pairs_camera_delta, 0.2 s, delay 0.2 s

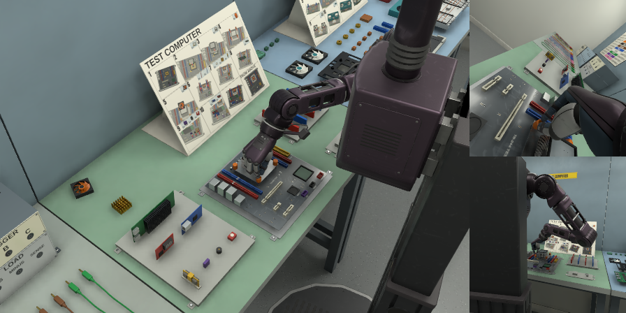R 65 46 1332, -1 69 72, -71 50 -49, 0, tips 13 30 105, 14 45 106, 5 36 62, -9 34 55, -18 33 50. Base. Camera 1043, 0 -70 -72

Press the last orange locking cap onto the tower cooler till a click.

position x=+0 y=+3 z=+3 thumb thumb_x=+0 thumb_y=+6 thumb_z=+0 index index_x=+0 index_y=-2 index_z=-1 middle middle_x=+0 middle_y=+0 middle_z=+0 ring ring_x=+0 ring_y=+0 ring_z=+0 little little_x=+0 little_y=+0 little_z=+0 | base forward=+0 left=+0 turn_left=+0.0
